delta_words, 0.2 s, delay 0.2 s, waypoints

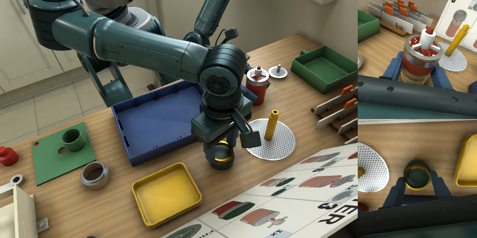R 45 456 311, 1 100 0, -79 1 -61, 50. L 158 458 483, 71 30 -63, -66 1 -75, 50. Camera 496, -7 75 66, 100 10 0

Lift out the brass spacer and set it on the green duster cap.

R down 8 tipaway 0 close 12 L up 1 tipaway 0 close 12
